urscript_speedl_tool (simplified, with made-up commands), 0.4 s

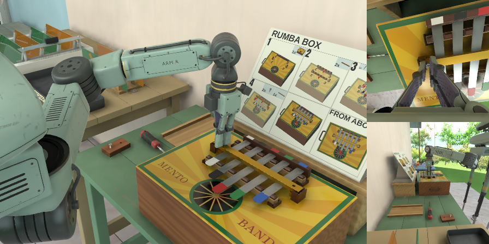R 97 531 835, 0 100 0, 50 0 -86, 7. Base. Camera 737, 0 50 87, 100 0 0

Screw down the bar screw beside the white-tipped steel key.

speedl(in_tool([-0.002, 0.000, 0.000, 0.00, 0.00, 0.58]), a=5)
rq_move(254)
set_base([0.000, 0.000, 0.000])
